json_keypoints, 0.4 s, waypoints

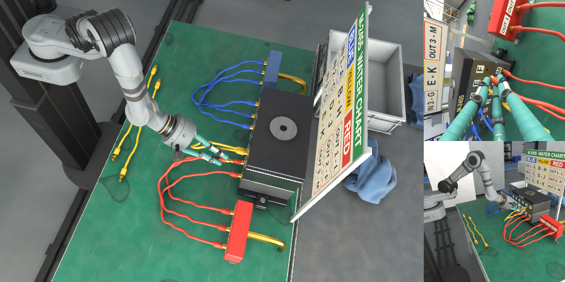R 693 -203 168, 82 -1 -58, -30 -86 -42, 21. Base. Camera 717 -647 1081, -6 48 -88, 97 23 6
{"arm": {"points": [595.2, -202.4, 236.7, 699.4, -185.6, 176.2, 687.2, -220.6, 159.1]}, "base": [0.0, 0.0, 0.000]}

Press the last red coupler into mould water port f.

{"arm": {"points": [615.7, -202.0, 223.9, 718.2, -190.6, 160.7, 709.1, -216.3, 148.5]}}
